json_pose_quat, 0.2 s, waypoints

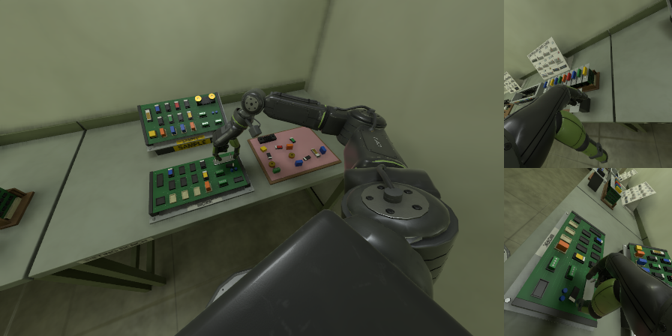R 475 -223 74, -1 -1 -100, 42 91 -1, 24, tips 15 19 124, 15 74 125, 6 43 74, -10 40 66, -21 39 60. L 438 380 263, -1 0 -100, -98 -20 1, 96, tips 15 12 123, 21 -106 124, 4 -106 125, -13 -107 122, -28 -104 102. Base. Head -36 51. Camera 83 -45 525, 51 -38 -77, -59 -80 0
{"right": {"position": [0.475, -0.223, 0.074], "rotation": [0.003, -0.217, -0.976, 0.005], "gripper": 0.024, "thumb": [0.015, 0.019, 0.124], "index": [0.015, 0.074, 0.125], "middle": [0.006, 0.043, 0.074], "ring": [-0.010, 0.040, 0.066], "little": [-0.021, 0.039, 0.060]}, "left": {"position": [0.438, 0.380, 0.263], "rotation": [0.004, 0.774, -0.633, -0.001], "gripper": 0.096, "thumb": [0.015, 0.012, 0.123], "index": [0.021, -0.106, 0.124], "middle": [0.004, -0.106, 0.125], "ring": [-0.013, -0.107, 0.122], "little": [-0.028, -0.104, 0.102]}, "base": [0.000, 0.000, 0.000], "head": [-0.637, 0.884]}

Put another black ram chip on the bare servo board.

{"right": {"position": [0.471, -0.228, 0.066], "rotation": [0.003, -0.243, -0.970, 0.005]}, "left": {"position": [0.438, 0.379, 0.263]}}
